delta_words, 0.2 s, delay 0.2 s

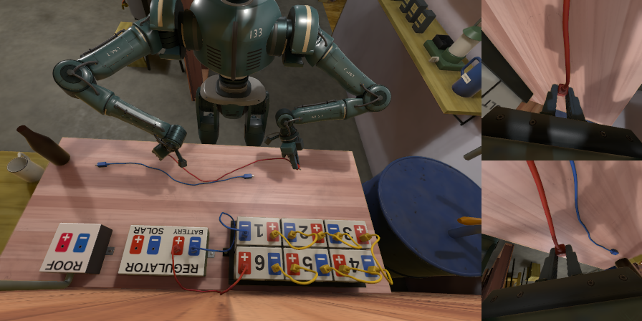R -266 767 466, -42 87 24, -60 -7 -79, 17. L 272 768 426, 37 81 -45, 43 28 86, 17. Base. Camera 836, 5 87 49, 100 -6 0

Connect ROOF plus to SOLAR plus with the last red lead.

R right 8 up 25 near 26 tipnear 9 cw 3 tipright 8 close 17 L left 23 up 25 near 22 tipnear 1 ccw 11 tipleft 13 close 16
